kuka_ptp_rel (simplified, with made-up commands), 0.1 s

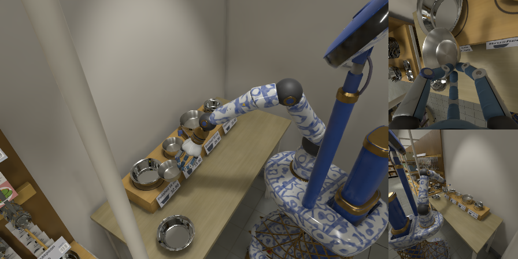R joints -73 26 -25 102 -139 -30 -48, 374 486 201, 17 48 -86, -31 -80 -51, 7, tips 0 -8 147, 10 9 149, -11 8 149. Torso joints 528. Camera -367 872 1107, 65 -41 -65, -57 -82 -5

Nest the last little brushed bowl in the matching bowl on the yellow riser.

PTP_REL {A1 1.27, A2 0.32, A3 -1.35, A4 -0.83, A5 -0.41, A6 -1.08, A7 0.81}
GRIP(0.0)
